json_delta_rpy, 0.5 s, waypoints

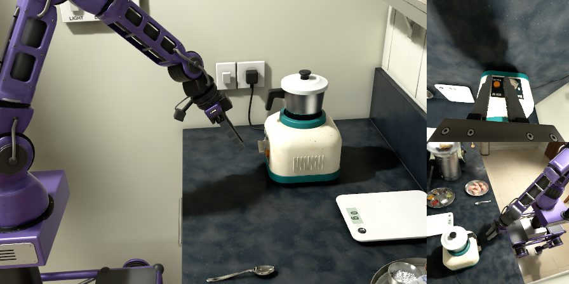R 532 186 110, 50 0 -87, -1 100 0, 23. Camera 435 -931 727, 3 88 -48, 100 -5 -4

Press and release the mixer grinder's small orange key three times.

{"arm": {"position": {"x": -27.1, "y": 0.0, "z": 29.0}, "rotation": {"roll": -0.3, "pitch": 0.2, "yaw": 0.1}, "grip": 1.00}}
